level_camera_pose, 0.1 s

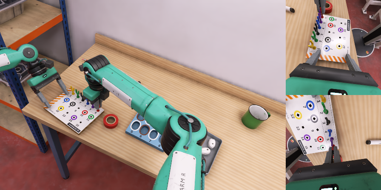R -87 698 547, 0 100 0, 56 0 83, 5. L -264 719 583, 52 78 -36, -57 0 -82, 84. Camera 1569, 11 74 67, 99 -14 0
R478674387500600500556500583005 L434680396552578464443500418084

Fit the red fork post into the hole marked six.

R478675387499600500556500583000 L434684395551579464443499418085
